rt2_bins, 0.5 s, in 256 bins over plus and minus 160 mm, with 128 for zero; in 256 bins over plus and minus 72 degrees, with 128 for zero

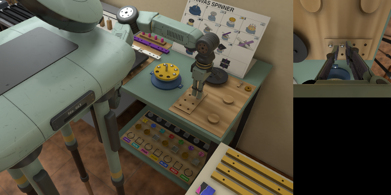R 565 -225 49, 0 0 -100, -100 0 0, 20. Base. Camera -212 -548 836, 55 44 -71, 61 -79 -1

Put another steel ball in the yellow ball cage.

0 128 128 114 128 128 128 212 128 128 128
